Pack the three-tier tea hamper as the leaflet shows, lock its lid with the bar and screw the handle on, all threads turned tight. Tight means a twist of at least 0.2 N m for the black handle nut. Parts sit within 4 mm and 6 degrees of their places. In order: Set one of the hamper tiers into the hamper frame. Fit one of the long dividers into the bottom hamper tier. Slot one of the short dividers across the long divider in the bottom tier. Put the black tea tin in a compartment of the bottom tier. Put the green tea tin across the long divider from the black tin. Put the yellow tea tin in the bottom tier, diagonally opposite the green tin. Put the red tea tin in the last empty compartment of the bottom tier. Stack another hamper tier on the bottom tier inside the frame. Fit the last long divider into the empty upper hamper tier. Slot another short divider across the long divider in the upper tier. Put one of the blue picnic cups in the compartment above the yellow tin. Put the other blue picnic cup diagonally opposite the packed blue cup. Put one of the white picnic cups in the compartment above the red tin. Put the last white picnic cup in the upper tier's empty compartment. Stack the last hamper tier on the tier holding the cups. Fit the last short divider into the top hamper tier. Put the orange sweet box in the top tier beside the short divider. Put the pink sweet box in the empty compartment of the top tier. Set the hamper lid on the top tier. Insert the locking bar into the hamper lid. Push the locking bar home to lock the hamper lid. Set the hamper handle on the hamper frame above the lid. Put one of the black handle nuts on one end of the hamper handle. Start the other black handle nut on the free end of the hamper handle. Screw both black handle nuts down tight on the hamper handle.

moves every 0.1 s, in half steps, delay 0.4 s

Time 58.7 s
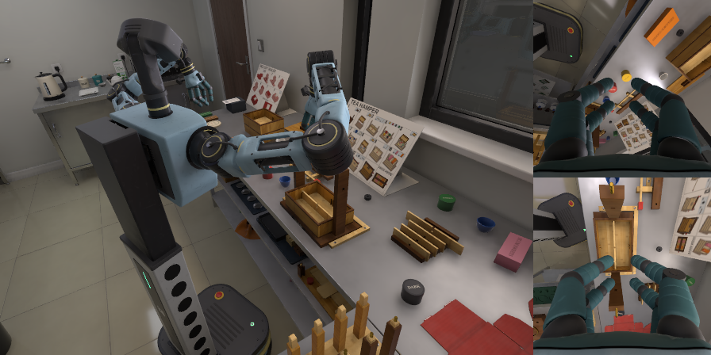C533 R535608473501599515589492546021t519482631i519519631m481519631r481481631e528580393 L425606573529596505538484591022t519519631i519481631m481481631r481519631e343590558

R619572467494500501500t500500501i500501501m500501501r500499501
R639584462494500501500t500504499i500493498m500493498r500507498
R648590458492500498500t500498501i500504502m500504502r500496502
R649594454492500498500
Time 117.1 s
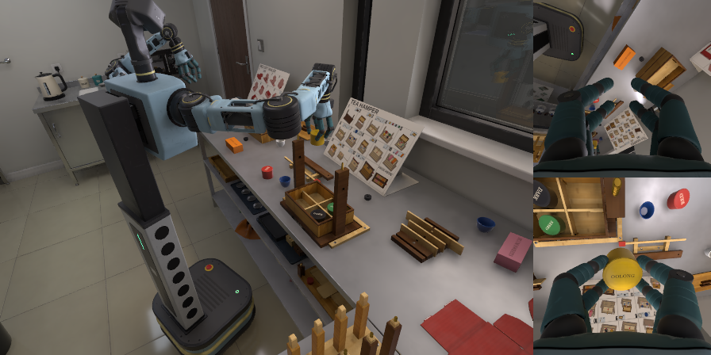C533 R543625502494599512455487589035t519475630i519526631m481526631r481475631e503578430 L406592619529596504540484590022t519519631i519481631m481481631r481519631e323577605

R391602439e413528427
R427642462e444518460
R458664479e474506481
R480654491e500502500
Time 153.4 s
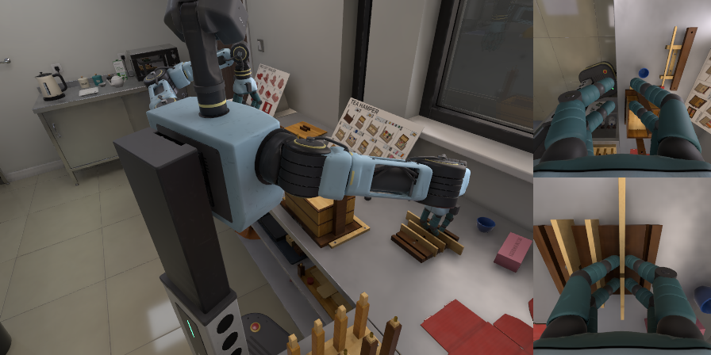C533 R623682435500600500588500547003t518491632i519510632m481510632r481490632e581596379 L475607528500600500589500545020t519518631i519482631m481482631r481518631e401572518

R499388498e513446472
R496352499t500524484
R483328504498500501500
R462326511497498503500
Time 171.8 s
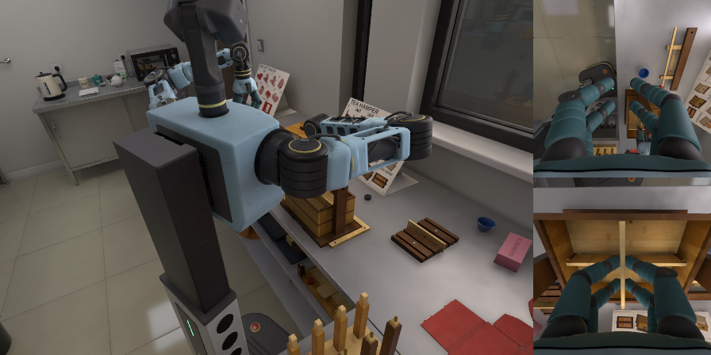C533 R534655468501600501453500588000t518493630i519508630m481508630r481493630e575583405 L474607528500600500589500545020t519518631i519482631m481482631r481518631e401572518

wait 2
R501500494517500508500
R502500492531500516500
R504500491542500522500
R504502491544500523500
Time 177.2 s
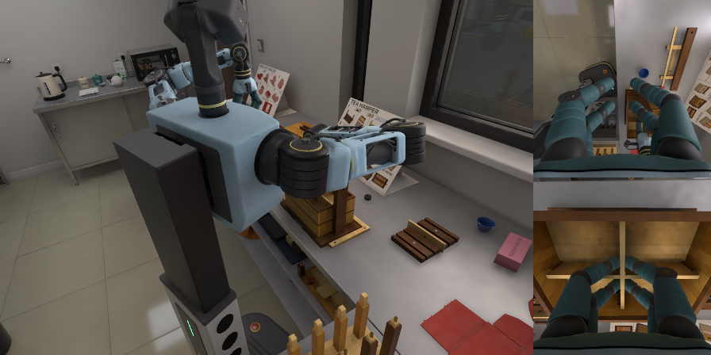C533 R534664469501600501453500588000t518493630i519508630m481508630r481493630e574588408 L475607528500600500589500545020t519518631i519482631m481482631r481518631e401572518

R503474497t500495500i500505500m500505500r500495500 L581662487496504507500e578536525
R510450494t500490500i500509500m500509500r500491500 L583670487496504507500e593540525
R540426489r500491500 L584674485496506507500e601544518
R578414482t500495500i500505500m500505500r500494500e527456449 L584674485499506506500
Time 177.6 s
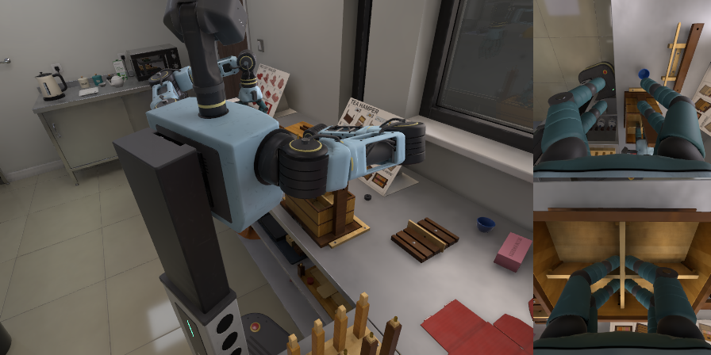C533 R534664469501600501453500588002t518491631i519510630m481510630r481491631e574588408 L480617528498600499589502545050t519534631i519467631m481467631r481533631e405574519

R617412475e535452424 L584674485499506506500
R645412471m500500501 L579668486499504506500
R660416469 L564646489
R665416464498502501500 L546616490
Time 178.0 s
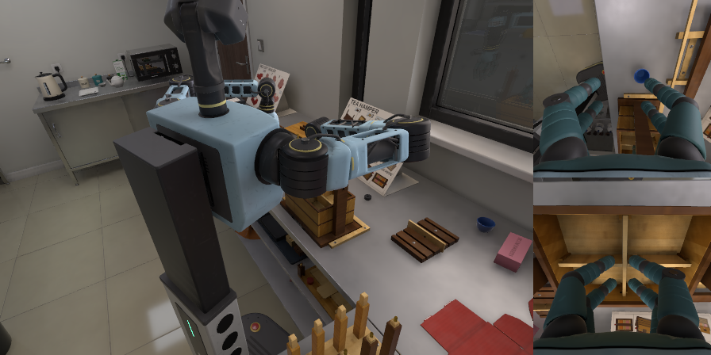C533 R536657469501600501453500588019t518482631i519518631m481518630r481483631e575585406 L492643526493600496590508543057t519537631i519464631m481463631r481536631e418579523

R658410452 L524574494502502499500
R642404431i500500501
R611396406
R581392380e501468387
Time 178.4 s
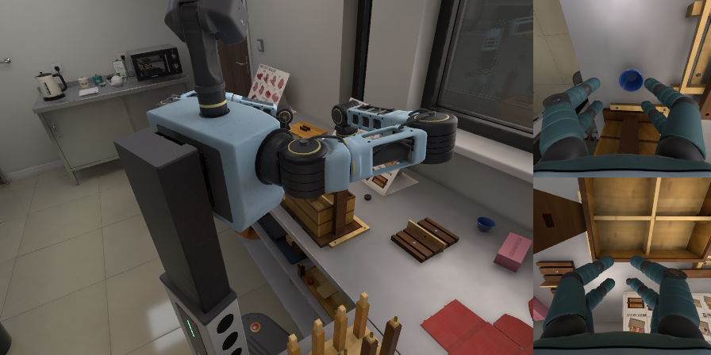C533 R558644465501600501453499588020t518482631i519519630m481518631r481481631e580578393 L504668525488599494590513540057t519537631i519463631m481463631r481537631e436589523

R550390360
R527392354
R512406365
R504424388
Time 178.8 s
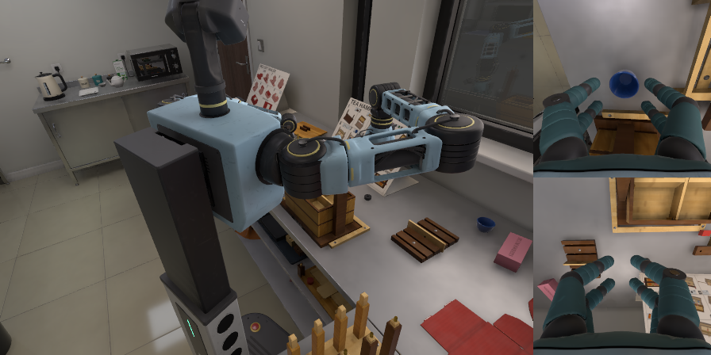C533 R579629454500600501454499589021t518482631i519519631m481518631r481481631e582574379 L506675524488599495591513540057t519537631i519463631m481463631r481537631e441593521

R501450426
R499474461
hold
R497496495498500501500
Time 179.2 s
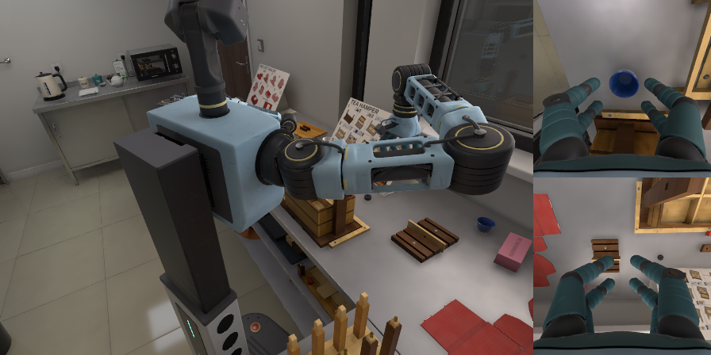C533 R584613433501600502454499589020t518482631i519519631m481518631r481481631e580571359 L506675524489599495591512540057t519537631i519463631m481463631r481537631e441593521

hold
R497498497
hold
hold
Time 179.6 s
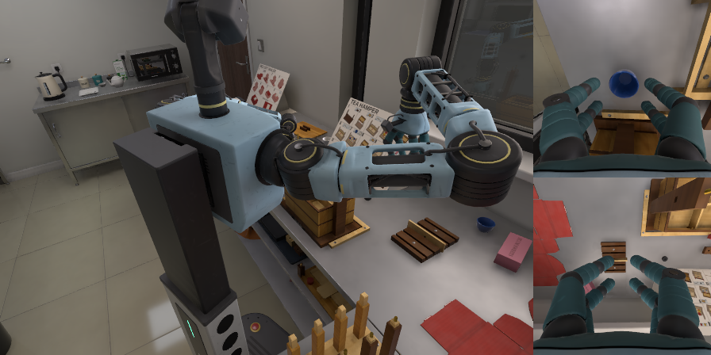C533 R584608426500600501454500589021t518482631i519519631m481518631r481481631e578571352 L506675524489599495591512540057t519537631i519463631m481463631r481537631e441593521

hold
R496500501
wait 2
R496498499
hold
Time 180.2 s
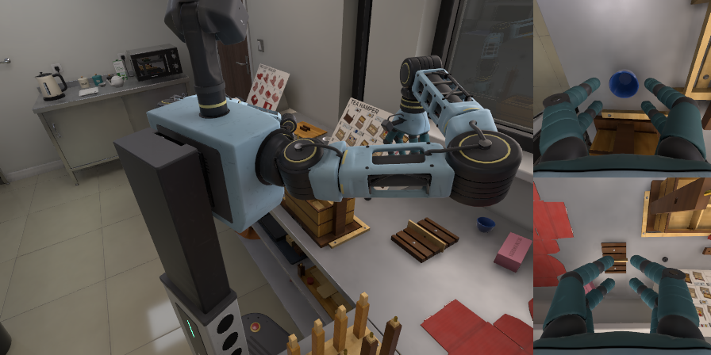C533 R584608426500600500454500589021t518482631i519519631m481518631r481481631e578571352 L506675524489599495591512540057t519537631i519463631m481463631r481537631e441593521

hold
L498520500t500495500i500505500m500505500r500495500
L496540501
L496552499t500495500i500505500m500505500r500495500
L496550499t500495500i500505500m500505500r500495500
L498534500t500495500i500505500m500505500r500495500
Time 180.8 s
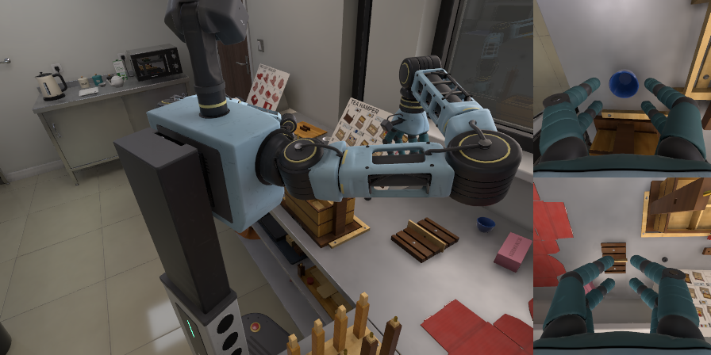C533 R584608426500600500454500589021t518482631i519519631m481518631r481481631e578571352 L506675524489599495591512540057t519537631i519463631m481463631r481537631e441593521

L498520500t500495500i500505500m500505500r500495500
Lt500495500i500505500m500505500r500495500
Lt500495500i500505500m500505500r500495500
Lt500495500i500505500m500505500r500495500
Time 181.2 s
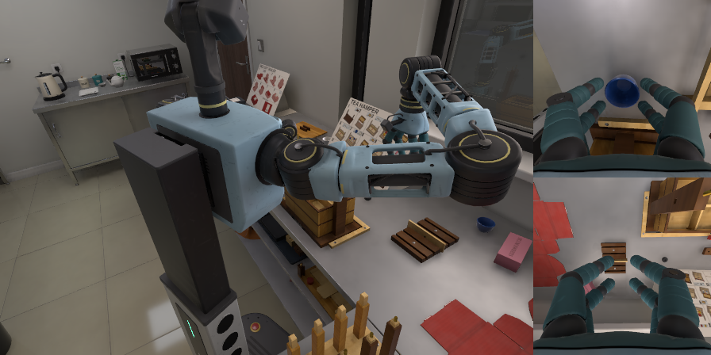C533 R584608426500600500454500589021t518482631i519519631m481518631r481481631e578571352 L506683524489599495591512540045t519530631i519469631m481469631r481531631e442596520

Lt500498500i500505500m500505500r500495500
Lt500498499i500503499m500503499r500497499
L496494499t500495499i500508498m500509498r500491498
L498474500t500491497i500514496m500514496r500486496
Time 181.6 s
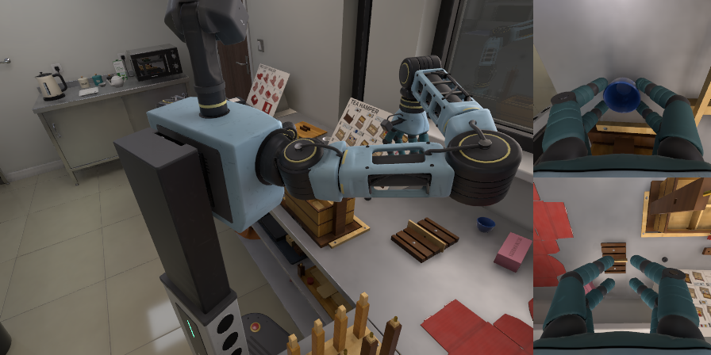C533 R584608426500600500454500589021t518482631i519519631m481518631r481481631e578571352 L506684524489599495591512540034t519525631i519474631m481474631r481526631e443597520

L498444500t500490497m500515495r500485495
L498402500i500513496
L496366499m500514496
L499342498
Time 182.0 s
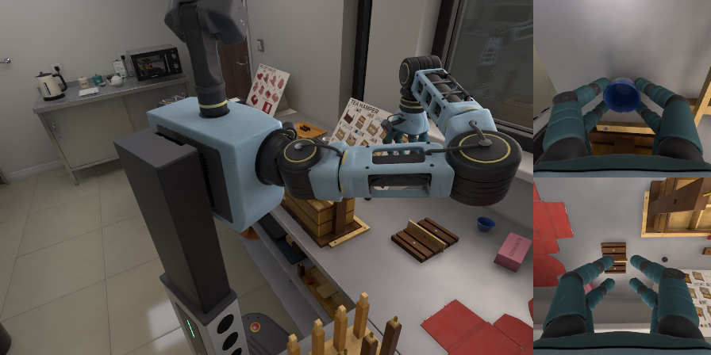C533 R584608426500600500454500589021t518482631i519519631m481518631r481481631e578571352 L506684524489599495591512540031t519523631i519476631m481475631r481524631e443597520

L499328498t499492498
L497324497
L494324492498504501500
L484334472498516501500
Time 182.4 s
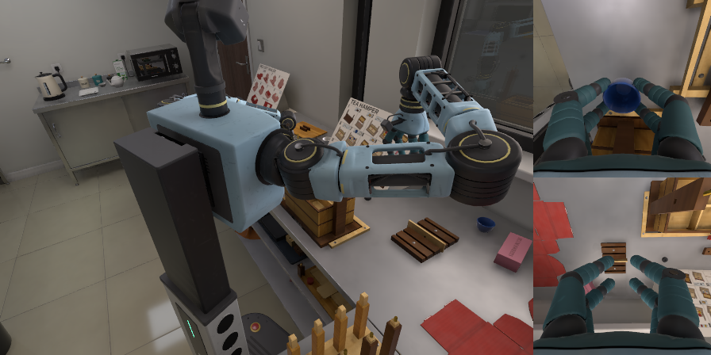C533 R584608426500600500454500589021t518482631i519519631m481518631r481481631e578571352 L506670525489599496591511540028t519522630i519477631m481476631r481522631e440592522

L473350442498532501500
L455388405500552502500
L442426375499570504500
L446462359499582504500
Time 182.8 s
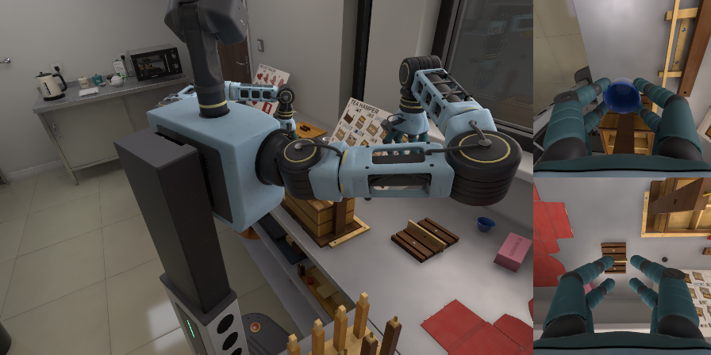C533 R584608426500600500454500589021t518482631i519519631m481518631r481481631e578571352 L506643524490599496591511539028t519522630i519478631m481476631r481522631e436582523

L460482359499592504500e515486497
L493494358499604504500e555486495
L526498360497614503500e589484489
L549500374498616501500e609494481
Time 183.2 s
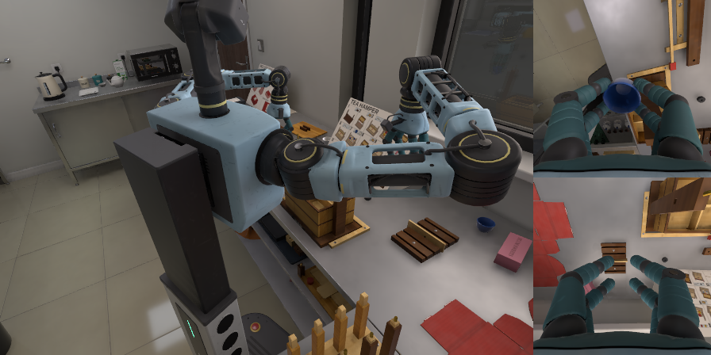C533 R584608426500600500454500589021t518482631i519519631m481518631r481481631e578571352 L500626510489599499598511514028t519522630i519478631m481476631r481522631e431575524

L563504394498612501500e611500475
L584520426498600500500e608508469
L600544454498586500500
L594584477498566500500
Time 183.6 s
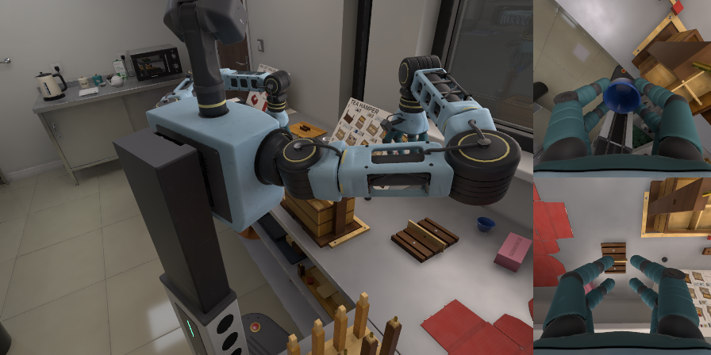C533 R584608426500600500454500589021t518482631i519519631m481518631r481481631e578571352 L499625489489599506591513461028t519522630i519478631m481476631r481522631e436573523

L575616489498546500500
L545626494499528498500
L521612497
L505576497
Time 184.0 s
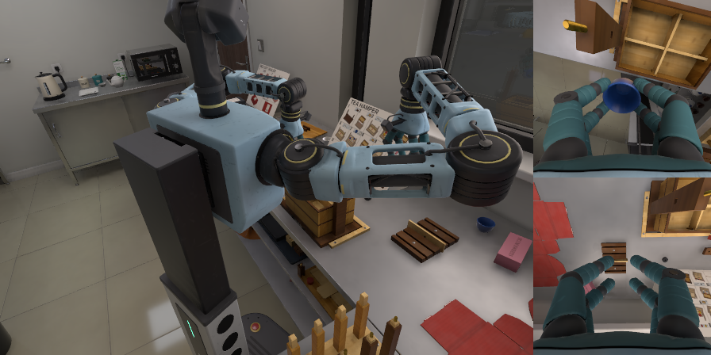C533 R584608426500600500454500589021t518482631i519519631m481518631r481481631e578571352 L514630478492599511556513418028t519522630i519478631m481476631r481522631e457574517

L499542498
hold
hold
hold
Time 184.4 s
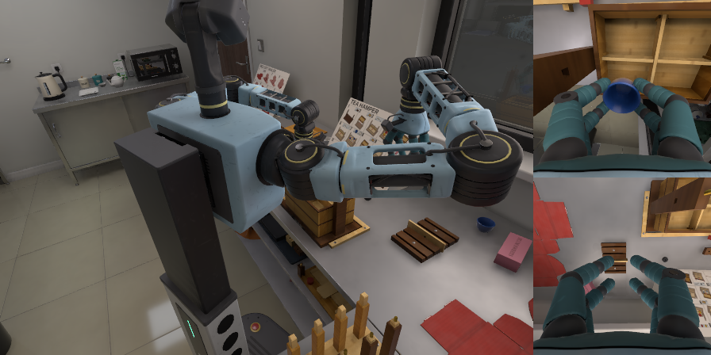C533 R584608426500600500454500589021t518482631i519519631m481518631r481481631e578571352 L520646477493599511546513412028t519522630i519478631m481476631r481522631e461581515

hold
L496504501498500501500
L496512501
R496498499 L496530501496500501500
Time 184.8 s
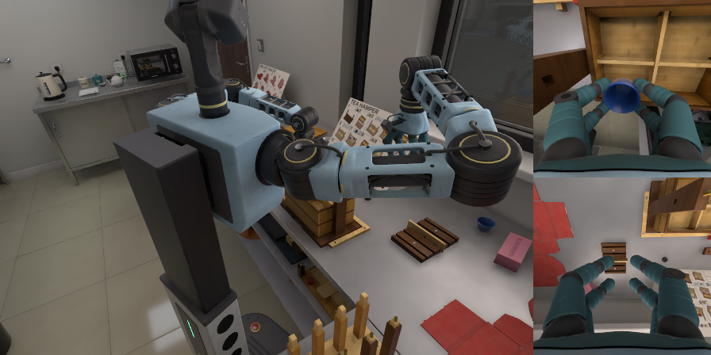C533 R584608426500600500454500589021t518482631i519519631m481518631r481481631e578571352 L520650477494599511546512412028t519522630i519478631m481476631r481522631e462583515

L496546501498500501500
L496560501
L496566501
L496560499
L496550499
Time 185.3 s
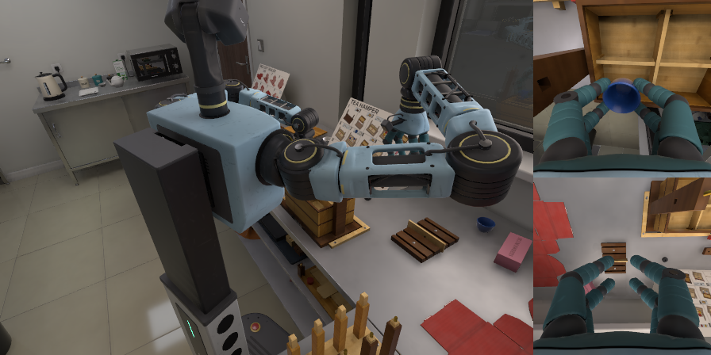C533 R584608426500600500454500589021t518482631i519519631m481518631r481481631e578571352 L520651477494599510545512412028t519522630i519478631m481476631r481522631e462584515

L498530500
hold
hold
hold
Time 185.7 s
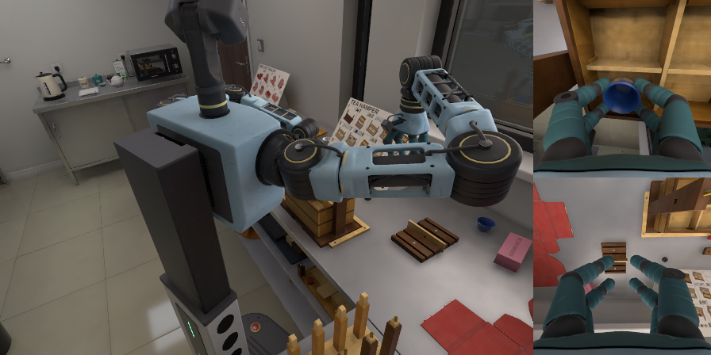C533 R584608426500600500454500589021t518482631i519519631m481518631r481481631e578571352 L520661477493599509545511412028t519522630i519478631m481476631r481522631e462589514

L496502499t500494498i500509497m500511497r500491497
Lt500498499i500503499m500504499r500497499
Lt500501500i500499500m500499500r500501500
Lt500503500i500497500m500497500r500503500
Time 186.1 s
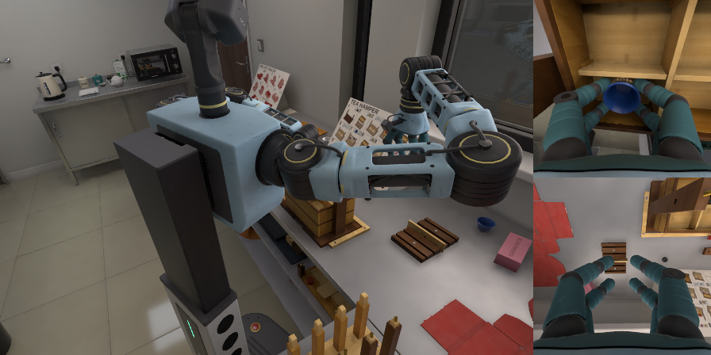C533 R584608426500600500454500589021t518482631i519519631m481518631r481481631e578571352 L520665477493599509545511412028t519522630i519478631m481476631r481522631e462591513

L498492500t500505500i500495500m500495500r500505500
L498480501t500509500i500491500m500492500r500509500
L498458501m500494500
L498436501t500505501i500495500r500505500
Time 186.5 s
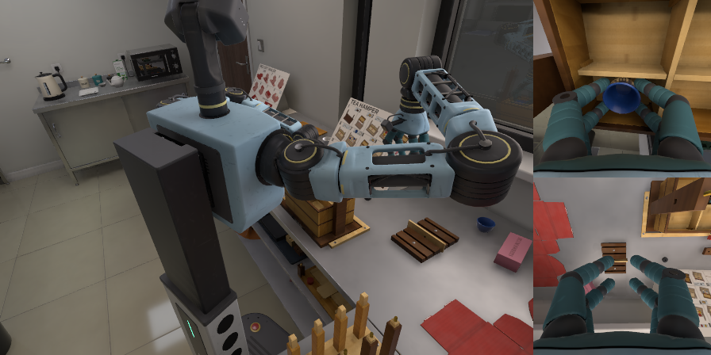C533 R584608426500600500454500589021t518482631i519519631m481518631r481481631e578571352 L520665477493599509545511412031t519523630i519476631m481475631r481524631e462591513

L498398500
L498364500
L496338501
L493328504
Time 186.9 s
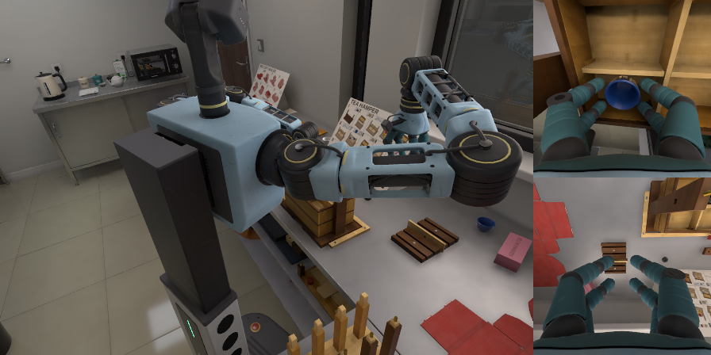C533 R584608426500600500454500589021t518482631i519519631m481518631r481481631e578571352 L520662477493599509545511412047t519531630i519469631m481468631r481531631e462590514

L476330521498500500500
L457342541499500498500
L429372573498500493500
L406406599496500491500
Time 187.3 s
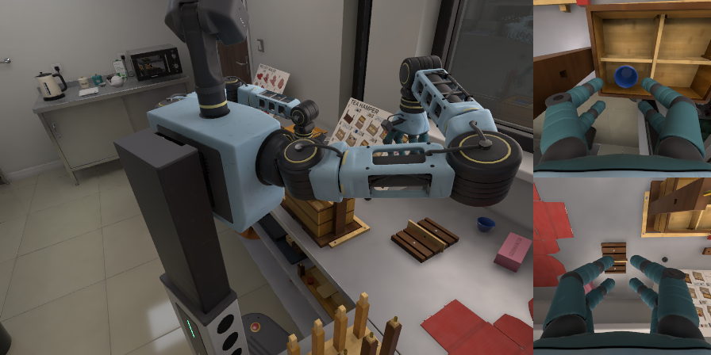C533 R584608426500600500454500589021t518482631i519519631m481518631r481481631e578571352 L520641477494599509545511412048t519532631i519468631m481468631r481532631e461582515

L389440619495500488500e337490535
L381460628495500488500
L378472631495500488500
L378476631497500489500
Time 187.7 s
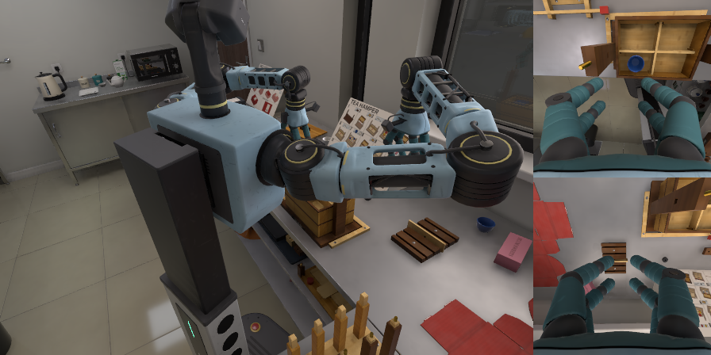C533 R584608426500600500454500589021t518482631i519519631m481518631r481481631e578571352 L514618484496600508546509411048t519532631i519468631m481468631r481532631e453572518

L378478631497500489500
L378478629497500489500
L392480614497500489500
L412484592498500491500
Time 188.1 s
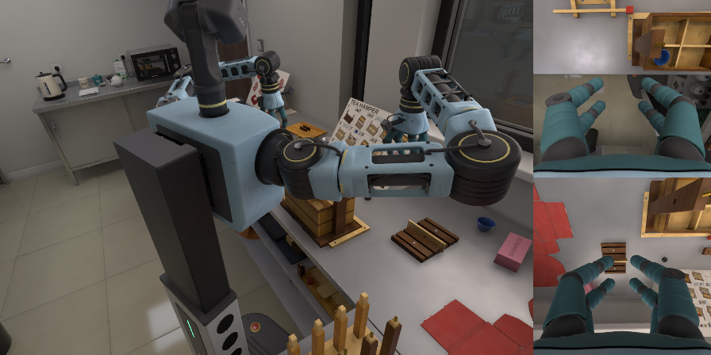C533 R584608426500600500454500589021t518482631i519519631m481518631r481481631e578571352 L497612503504600505546502411048t519532631i519468631m481468631r481532631e427571523

L442490560
L468496531500500498500
hold
hold
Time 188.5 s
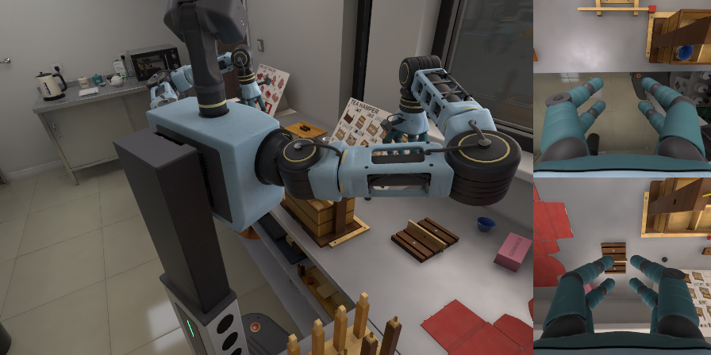C533 R584608426500600500454500589021t518482631i519519631m481518631r481481631e578571352 L480608523511599502546497411048t519532631i519468631m481468631r481532631e403575519

L498498500
hold
B500500501
B500500507
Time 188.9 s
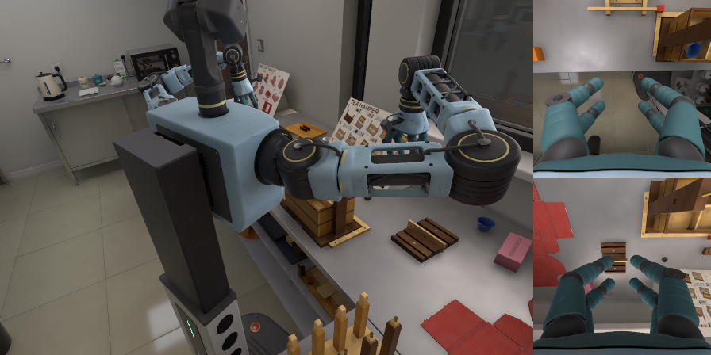C533 R584608426500600500454500589021t518482631i519519631m481518631r481481631e578571352 L475608528512599502545496411048t519532631i519468631m481468631r481532631e396576516

B500500518
B500500533
B501501546
B501501558
B501501567
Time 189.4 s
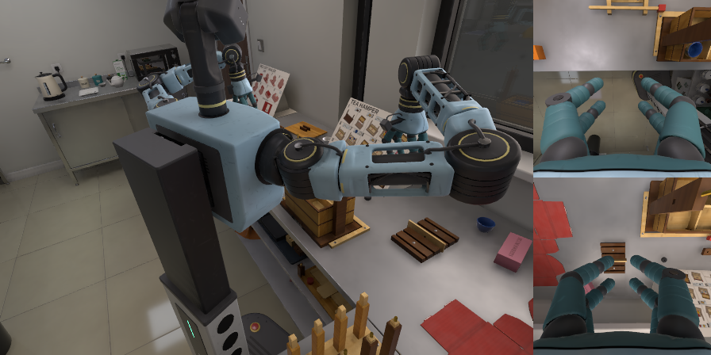C533 R584608428500600500453500588021t518482631i519519631m481518631r481481631e579571353 L473607529512599502547496412048t519532631i519468631m481468631r481532631e395576515

B501500574
B501500578
B501501580
B501501580
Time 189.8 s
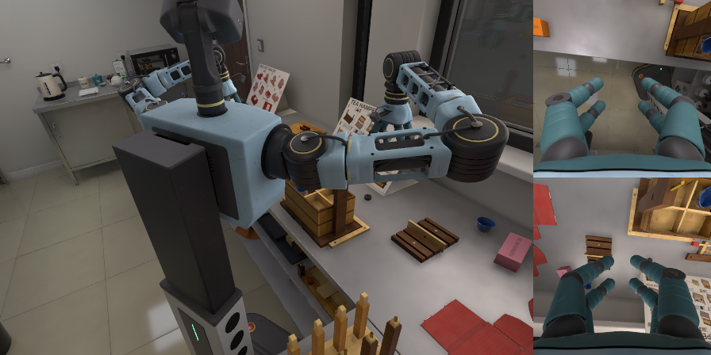C533 R579608445500600500441500581021t518482631i519519631m481518631r481481631e584571368 L456607530512599504558496419048t519532631i519468631m481468631r481532631e382576507

B501501576
B501500569
B501501560
B500500550
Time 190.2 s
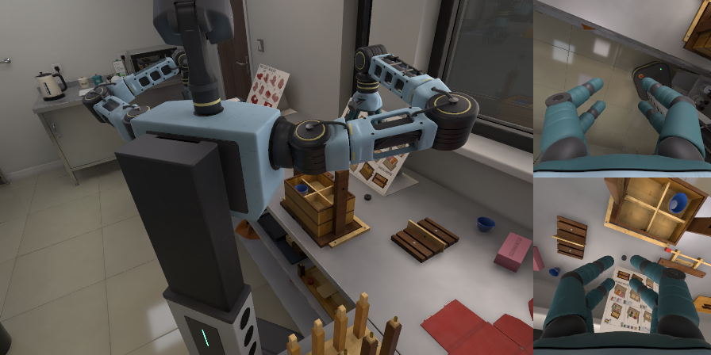C533 R567608471500600500425500566021t518482631i519519631m481518631r481481631e588571396 L428607526511599506575496434048t519532631i519468631m481468631r481532631e361576488

B500500538
B500500524
hold
hold
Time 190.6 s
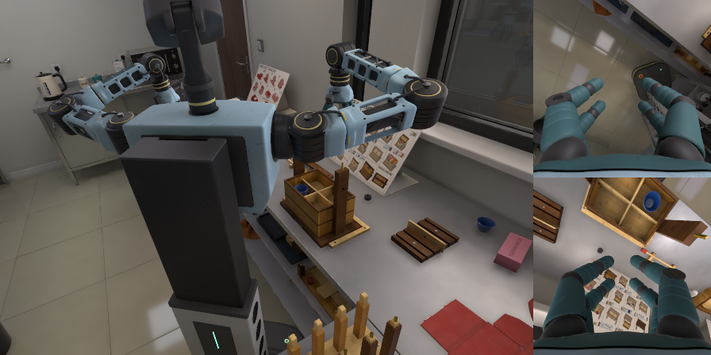C533 R551608491500600500414500550021t518482631i519519631m481518631r481481631e587571422 L405608519509599508586496449048t519532631i519468631m481468631r481532631e346576468

hold
hold
hold
hold
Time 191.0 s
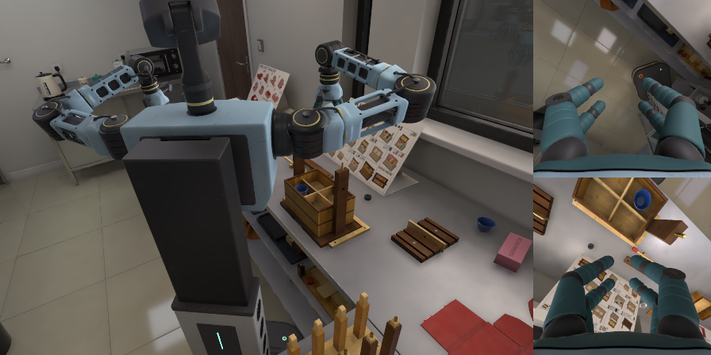C533 R546608496500600500411500545021t518482631i519519631m481518631r481481631e585571432 L398607515509599509589496454048t519532631i519468631m481468631r481532631e341576459

R499500498 L499500498
R500508498e500508502 L500508498e501508502
R500520498e500520502 L500520498e501522502
R500538498e500538502 L500538498e501538502
R500552498e500552502 L500552498e500552500
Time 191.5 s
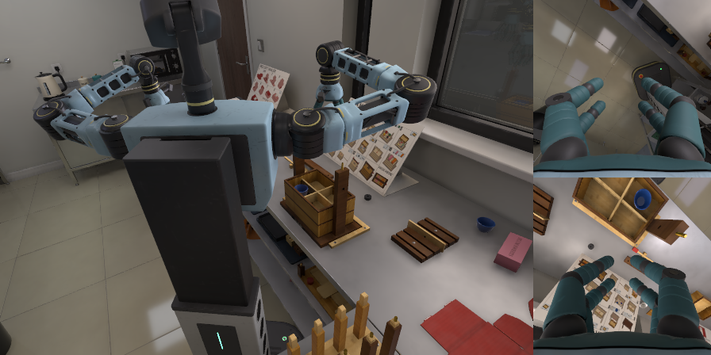C533 R546608496500600500411500545021t518482631i519519631m481518631r481481631e585571432 L398607515509599509589496454048t519532631i519468631m481468631r481532631e341576459

R500568498e500562500 L499568498e500560500
R499570498e500564500 L499570498e500564500
R499570498e500566500 L499570498e500566500
R499566498e500566502 L501566496e500566500
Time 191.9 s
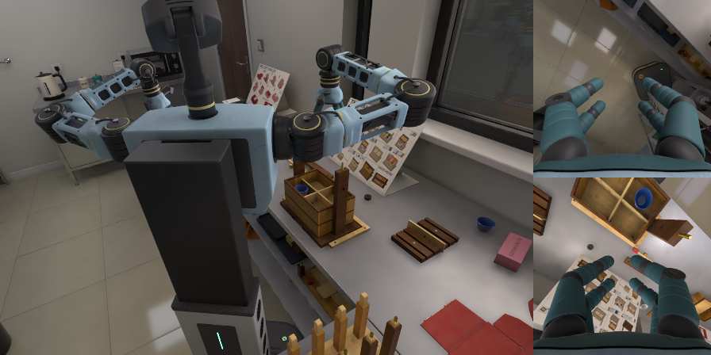C533 R546612496500600500411500545021t518482631i519519631m481518631r481481631e585573432 L398611515509599509589496454048t519532631i519468631m481468631r481532631e341578459

R500564498e500564502 L501564496e501564502
R500562498e500564502 L500562498e501562502
R500560498e500562502 L500562498e501562502
R500560498e500562502 L500560498e501562502
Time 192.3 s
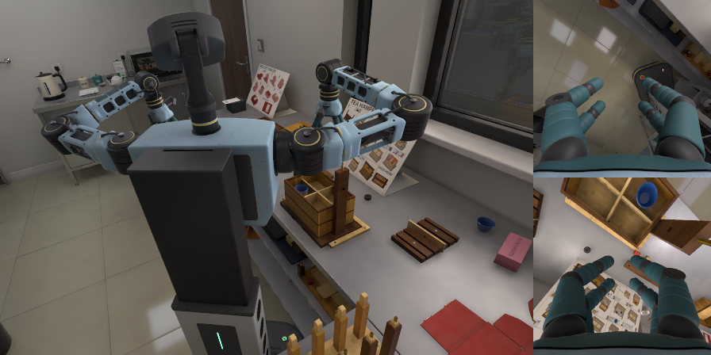C533 R546623496500600500411500545021t518482631i519519631m481518631r481481631e585583432 L398622515509599509589496454048t519532631i519468631m481468631r481532631e341587459

R500560498e500562502 L500560498e501562502
R500558498e500562502 L499558498e501562502
R500552498e500560502 L499552498e501560504
R499538498e499548504 L499538498e503550505
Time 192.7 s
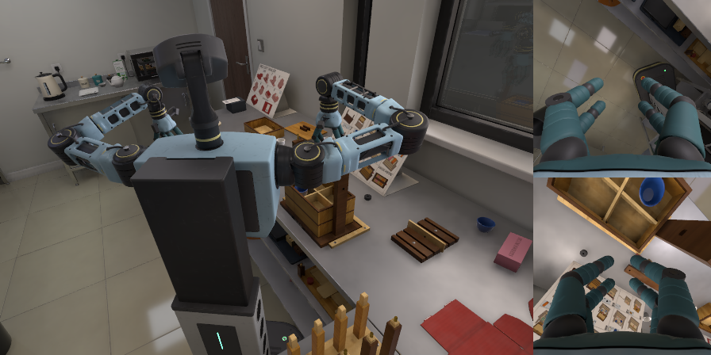C533 R546633496500600500411500545021t518482631i519519631m481518631r481481631e585593432 L398632515509599509589496454048t519532631i519468631m481468631r481532631e341597459

R499522498
hold
hold
hold
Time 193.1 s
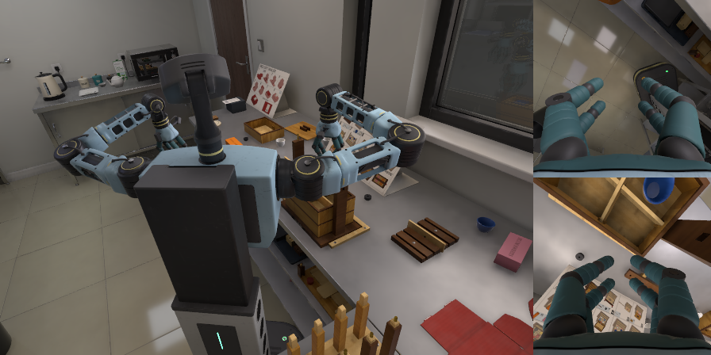C533 R546642496500600500411500545021t518482631i519519631m481518631r481481631e585602432 L398641515509599509589496454048t519532631i519468631m481468631r481532631e341607459

R505502495t500498500i500501499m500502499r500499500
R530508485t500486500i500513499m500514499r500487500
R563514470502498499500t500481500i500518500m500519500r500482500 L500500498
R602522451503498495500
R630530437504496493500i500510500r500490500
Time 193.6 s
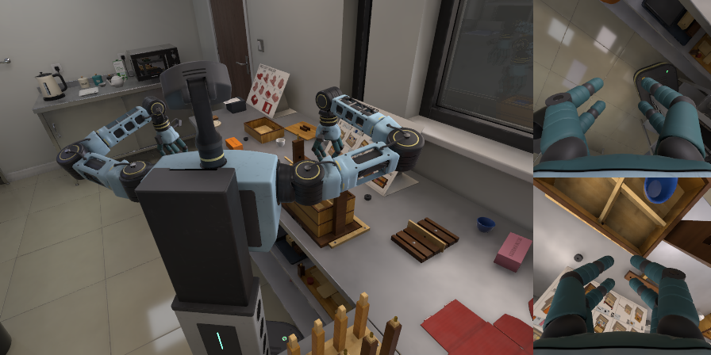C533 R546643496500600500411500545021t518482631i519519631m481518631r481481631e585606432 L398642515509599509589496454048t519532631i519468631m481468631r481532631e341611459

R649534427504496493500
R658536425504496493500
R660536424504496493500e494536388
R663536422502496490500e488534398
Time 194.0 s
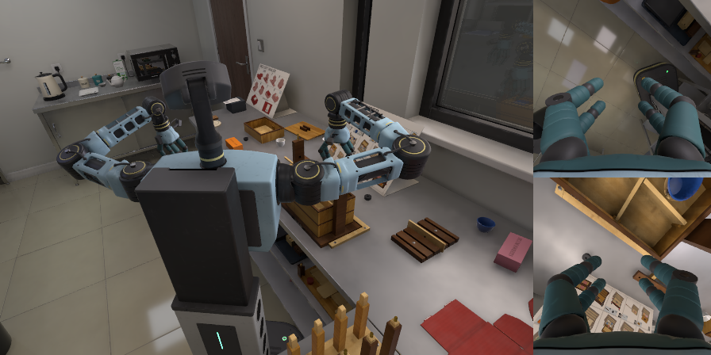C533 R556646491501600501411500545053t518464631i519534631m481535631r481466631e587608425 L398643515509599509589496454048t519532631i519468631m481468631r481532631e341611459

R663536422502496490500e484532414
R663536422502496490500e483528426
R660536424504496491500
R661538422504496491500
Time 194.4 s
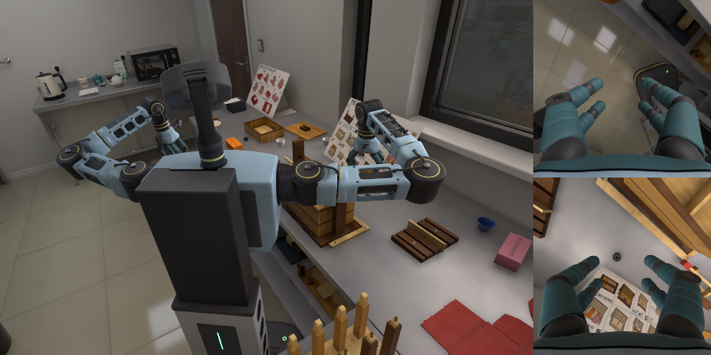C533 R580651480503600504410501543058t518463631i519537631m481537631r481463631e588614407 L398643515509599509589496454048t519532631i519468631m481468631r481532631e341611459

R663538422504496491500
R663538422503496488500
R662536424503496488500
R663536422505498489500e501502502
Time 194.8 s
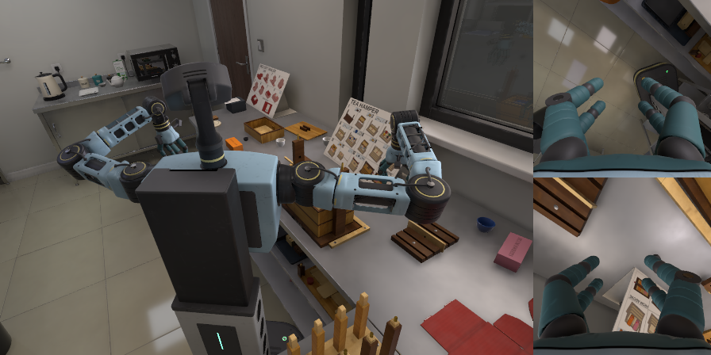C533 R605657469507600506409504541058t518463631i519537631m481537631r481463631e586618394 L398643515509599509589496454048t519532631i519468631m481468631r481532631e341611459

R663534422505498489500e504502515
R663536422505498489500e510500533
R658536425505496489500
R646538430
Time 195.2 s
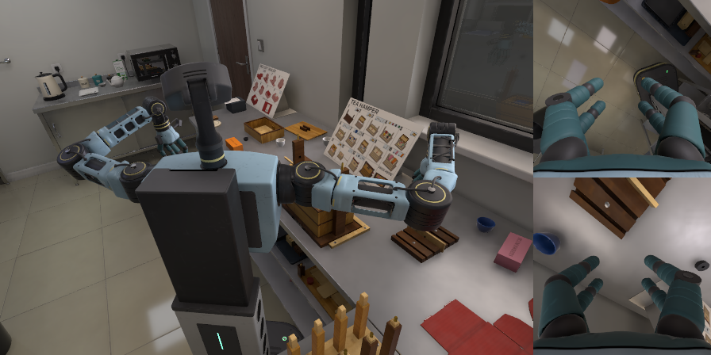C533 R630663457511599508408507538058t518463631i519537631m481537631r481463631e584619389 L398643515509599509589496454048t519532631i519468631m481468631r481532631e341611459

R614540445502498490500
R579538462
R544526478500500492500
hold
